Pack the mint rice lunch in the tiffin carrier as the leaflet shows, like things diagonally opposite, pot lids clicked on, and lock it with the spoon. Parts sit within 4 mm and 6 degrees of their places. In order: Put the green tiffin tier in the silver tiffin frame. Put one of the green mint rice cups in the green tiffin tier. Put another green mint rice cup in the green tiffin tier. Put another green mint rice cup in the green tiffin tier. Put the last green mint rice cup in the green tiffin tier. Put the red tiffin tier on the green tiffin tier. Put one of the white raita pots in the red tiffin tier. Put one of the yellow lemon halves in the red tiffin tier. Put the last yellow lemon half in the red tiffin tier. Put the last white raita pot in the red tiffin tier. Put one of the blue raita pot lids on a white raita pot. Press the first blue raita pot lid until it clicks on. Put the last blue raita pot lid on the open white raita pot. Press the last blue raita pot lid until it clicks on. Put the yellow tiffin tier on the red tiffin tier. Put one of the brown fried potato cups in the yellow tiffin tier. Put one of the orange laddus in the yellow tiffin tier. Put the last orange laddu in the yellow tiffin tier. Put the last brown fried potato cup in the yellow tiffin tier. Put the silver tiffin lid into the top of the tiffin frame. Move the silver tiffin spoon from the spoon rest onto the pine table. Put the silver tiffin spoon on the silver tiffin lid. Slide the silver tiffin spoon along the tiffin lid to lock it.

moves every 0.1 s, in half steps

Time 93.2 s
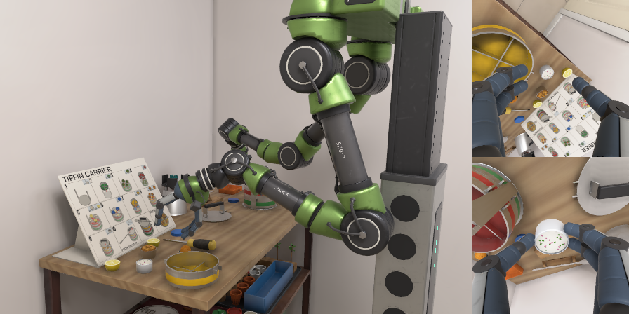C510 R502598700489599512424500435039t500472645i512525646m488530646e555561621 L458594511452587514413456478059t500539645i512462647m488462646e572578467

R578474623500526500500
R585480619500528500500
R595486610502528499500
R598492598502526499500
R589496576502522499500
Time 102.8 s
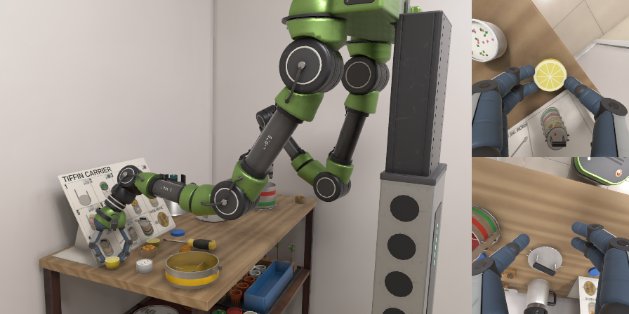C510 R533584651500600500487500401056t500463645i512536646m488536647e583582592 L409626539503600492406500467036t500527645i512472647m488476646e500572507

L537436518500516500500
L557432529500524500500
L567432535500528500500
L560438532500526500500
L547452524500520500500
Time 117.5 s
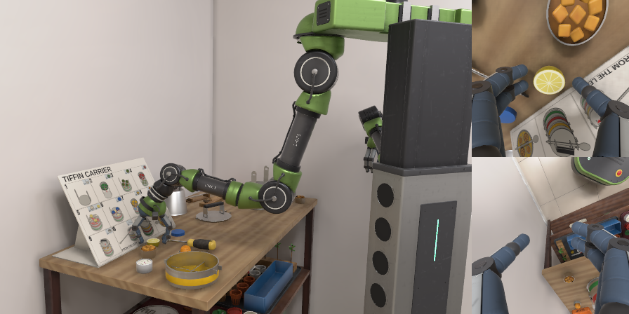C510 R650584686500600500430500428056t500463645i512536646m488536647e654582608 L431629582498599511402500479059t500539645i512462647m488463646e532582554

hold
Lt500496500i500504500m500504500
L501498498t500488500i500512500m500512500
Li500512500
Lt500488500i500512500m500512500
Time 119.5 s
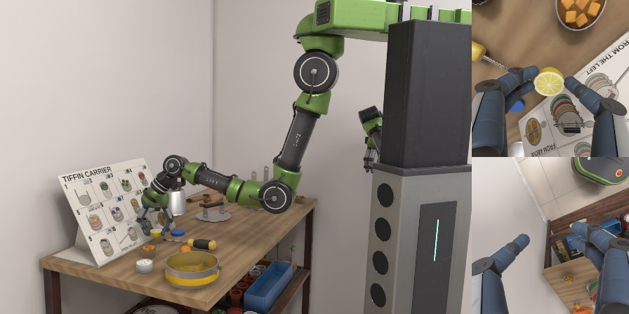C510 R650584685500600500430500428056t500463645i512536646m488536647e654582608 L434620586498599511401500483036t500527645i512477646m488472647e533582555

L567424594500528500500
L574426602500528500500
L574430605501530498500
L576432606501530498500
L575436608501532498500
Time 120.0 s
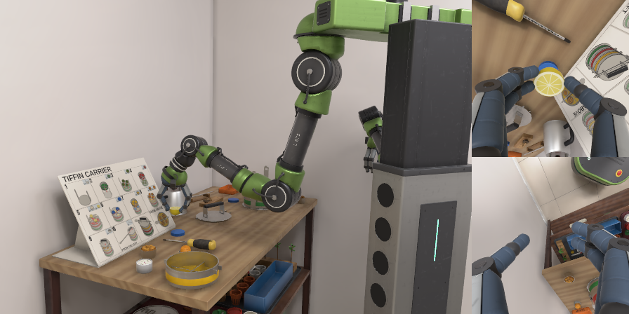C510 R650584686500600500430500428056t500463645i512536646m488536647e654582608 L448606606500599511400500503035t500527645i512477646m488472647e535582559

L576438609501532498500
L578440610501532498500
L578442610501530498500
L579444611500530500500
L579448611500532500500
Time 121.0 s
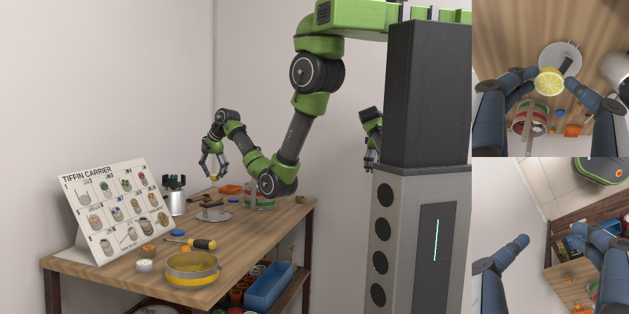C510 R650584686500600500430500428056t500463645i512536646m488536647e654582608 L480585652505599510411500546035t500527645i512477646m488472647e534577579

L584464615501534498500
L584470615500534500500
L584472615500534500500
L586478616500534500500
L589482616501534498500
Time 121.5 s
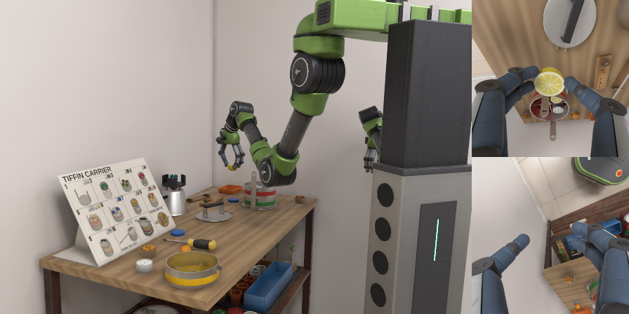C510 R650584686500600500430500428056t500463645i512536646m488536647e654582608 L498579676508599507425501566035t500527645i512477646m488472647e536571594

L590490614501534498500
L590498614503534500500
L588506613503536500500
L589516611503536500500
L590526607503536500500
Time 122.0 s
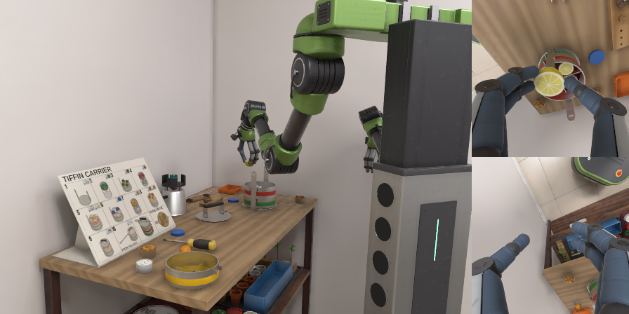C510 R650584686500600500430500428056t500463645i512536646m488536647e654582608 L516579699510599505444501583035t500527645i512477646m488472647e540562607

L590540604503536500500t500495499i500503498m500508498
L587552597503536500500
L583566586503534500500
L572568571503530500500
L556564552503524500500
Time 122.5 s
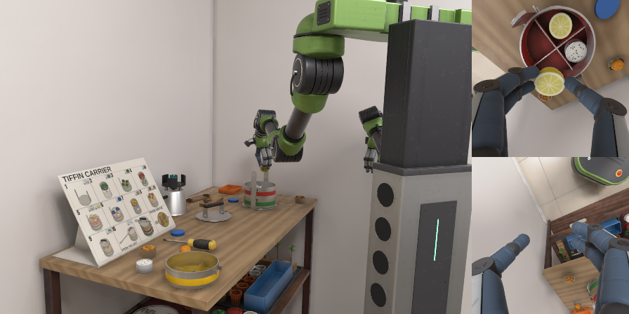C510 R650584686500600500430500428056t500463645i512536646m488536647e654583608 L534590719511599503466501594035t500527645i512477645m488472647e546554617

L536546532503516500500
L518528513
hold
hold
hold
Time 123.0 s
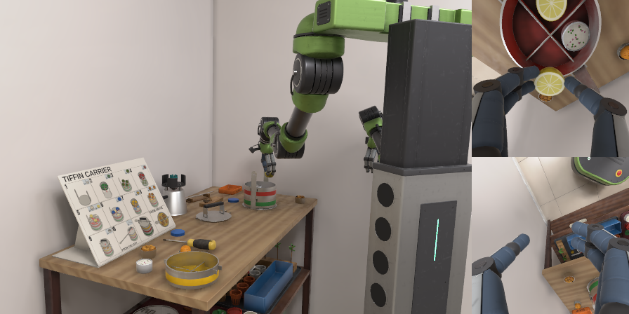C510 R650584686500600500430500428056t500463645i512536646m488536647e654583608 L539596723511599503473500596035t500527645i512477645m488472647e548552619

hold
hold
hold
L497498498
hold
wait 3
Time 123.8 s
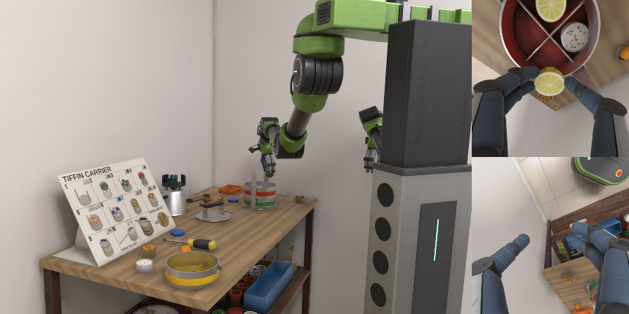C510 R650584686500600500430500428056t500463645i512536646m488536647e654583608 L538596723511599503472500596035t500527645i512477645m488472647e547552619

L498516496
L496534495
L496550495
L498556496
L498556496
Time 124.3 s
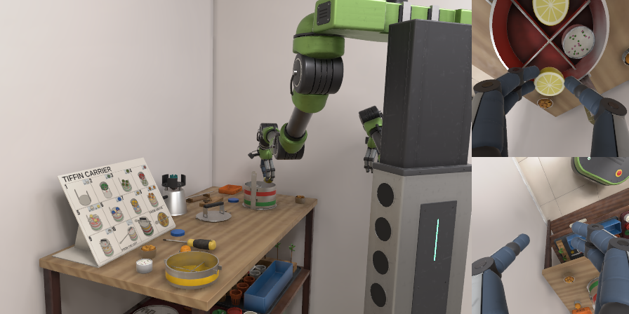C510 R650584686500600500430500428056t500463645i512536646m488536647e654583608 L538604723511599503472500596035t500527645i512477645m488472647e547552618

L499556494
L501550496
L501540496t500496499i500501500m500506499
L500524497t500499500m500502500
Lt500501500i500499500m500499500
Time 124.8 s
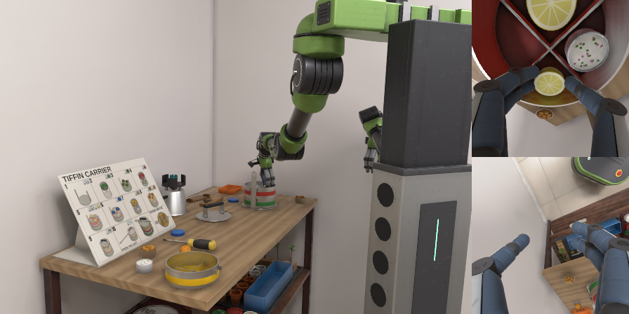C510 R650584686500600500430500428056t500463645i512536646m488536647e654583608 L538613723511599503472500596036t500528645i512477645m488472647e547553618

L500502497t500502500i500498500m500498500
Lt500503500i500496500m500497500
hold
Li500497500
Lt500501500i500497501
Li500497501
Li500497501
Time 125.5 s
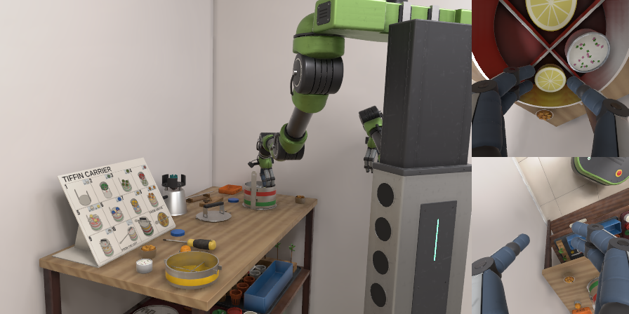C510 R650584686500600500430500428056t500463645i512536646m488536647e654583608 L538613723511599503472500596045t500531646i512471646m488469647e547553618

hold
Lm500501500
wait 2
R487508478503502502500 L500474497
R475520454508502503500 L500448497
R456536422512504507500 L498416493
R444544401517502508500 L494398485499496502500
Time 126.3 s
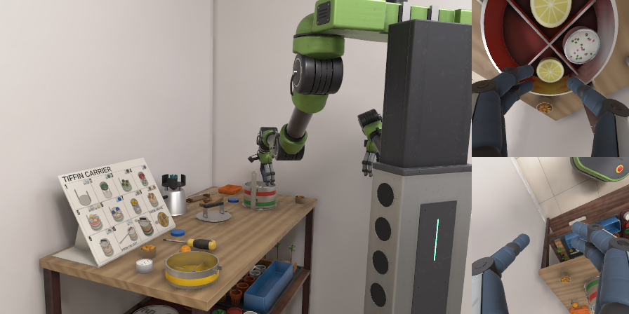C510 R645588679498600504429502429056t500463645i512536646m488536647e655584601 L538605723511599503472500596045t500531646i512470647m488470647e547553618

R437550386517500510500 L480390463497490500500
R437550381517498508500 L465392439496482502500t500504500i500496500m500496500
R436550378516496509500 L450408413495474504500t500509500i500491500m500491500
R437548376516492509500 L441426394493470502500i500491500
R442544377514490511500 L434448381493466502500
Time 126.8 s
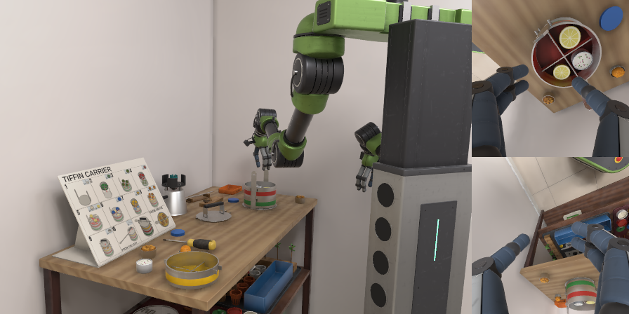C510 R632598655493598516431507428056t500463645i512536646m488536647e668584574 L529586708509600502458502591060t500539646i512462647m488462647e546559612

R448540382512488511500 L429464375493466502500
R458532399509488512500 L427478374492466504500
R470524420506490509500 L425488372492466504500
R481514451502494507500 L425496372492466504500
L427502371492466501500
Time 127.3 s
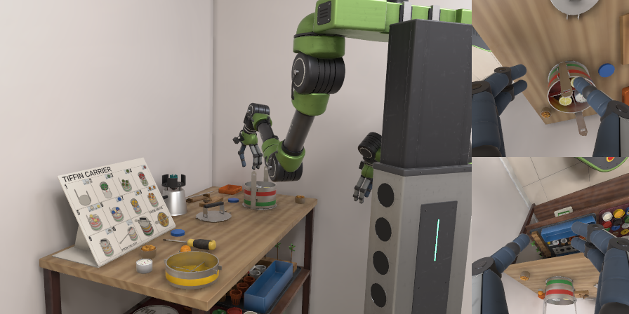C510 R624603638486597521435507424056t500463645i512536646m488536647e688579567 L514582683506600500438504578062t500540645i512461647m488461647e542569599

L427508371492466501500
L425512370494468501500
L427516371494468501500
L427516371494468501500
L428520372493468502500
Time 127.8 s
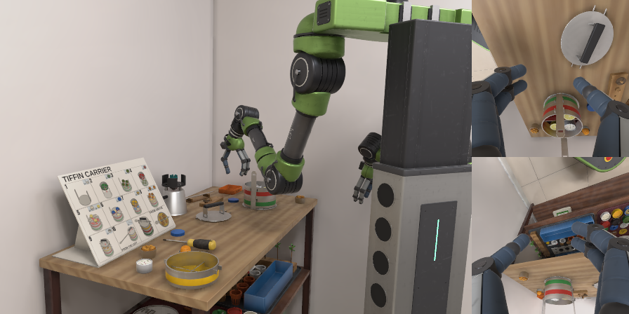C510 R624604638485597521435506424056t500463645i512536646m488536647e688579567 L498585657506600499422506562062t500540645i512461647m488461647e539576584

L428522372493468502500
L430524373494470501500
L430526373494470501500
L430526373494470501500
L430528373496470502500
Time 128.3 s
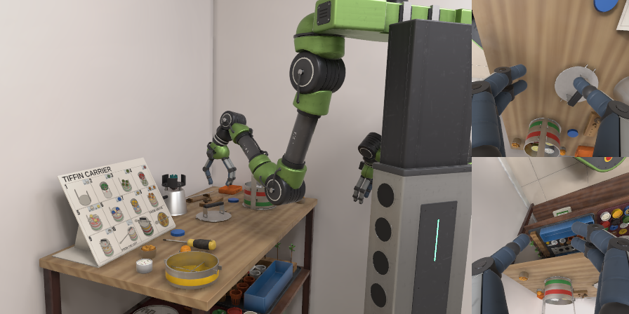C510 R624604638485597521435506424056t500463645i512536646m488536647e688579567 L483590632507600496410508543062t500540645i512461647m488461647e539581571

L431530374496470502500
L431532374496470502500
L433532373494470501500
L433532373494470501500
L433532373496470502500
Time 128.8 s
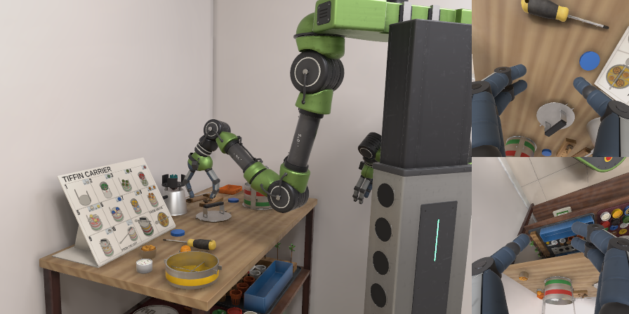C510 R624604638485597521435506424056t500463645i512536646m488536647e688579567 L469597606507600495403508523062t500540645i512461647m488461647e540583560

L434534374496470502500
L434536374496470502500
L434536374496470502500
L434536374496470502500
L435536372497470500500
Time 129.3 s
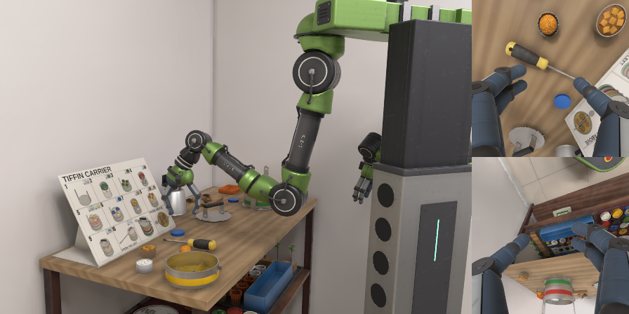C510 R624604638485597521435506424056t500463645i512536646m488536647e688579567 L454604581508600495400508501062t500540645i512461647m488461647e540584554

L435536372497470500500
L435536372497470500500
L437536374496470502500
L437536374496470502500
L437534376496470502500
